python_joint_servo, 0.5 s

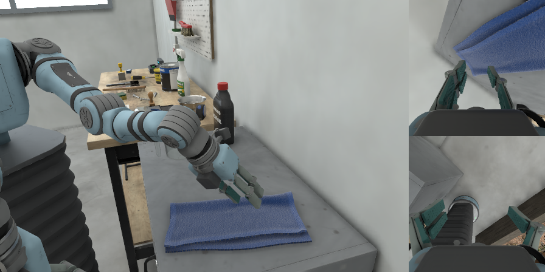R joints 70 0 45 0 -115 0, 553 -212 1046, 0 0 -100, 0 -100 0, 120. L joints 64 -11 37 -35 -83 -81, 630 219 1006, 36 45 -82, -93 7 -37, 45. Torso joints 407. Camera 835 -284 1391, -47 79 -41, 87 49 -5
right.servo_j([1.220, 0.000, 0.789, 0.000, -2.010, 0.001])
right.gripper.move(0.120)
left.servo_j([1.119, -0.195, 0.643, -0.618, -1.454, -1.415])
left.gripper.move(0.045)
torso.move(0.407)

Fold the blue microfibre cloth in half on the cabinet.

left.servo_j([1.078, -0.148, 0.715, -0.605, -1.285, -1.799])
left.gripper.move(0.048)
